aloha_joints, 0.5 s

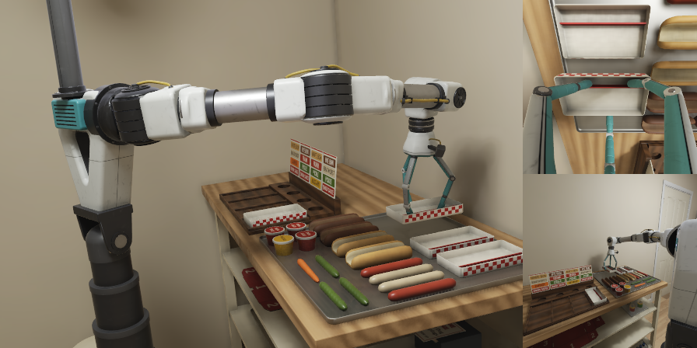R joints 96 62 -105 57 -78 80 53, 603 -513 74, 4 7 -100, -52 85 4, 83, tips 0 -46 199, 40 23 199, -45 25 199. Torso joints 388. Base. Camera -560 -1188 504, 66 71 -23, 71 -69 -10
[1.681, 1.083, -1.836, 1.001, -1.365, 1.403, 0.919, 0.47, 0.000, -0.046, 0.199, 0.040, 0.023, 0.199, -0.045, 0.025, 0.199, 0.388, 0.000, 0.000, 0.000]

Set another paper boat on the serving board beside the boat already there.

[1.702, 1.096, -1.833, 1.042, -1.377, 1.420, 0.948, 0.46, 0.000, -0.047, 0.199, 0.039, 0.024, 0.199, -0.041, 0.024, 0.199, 0.388, 0.000, 0.000, 0.000]
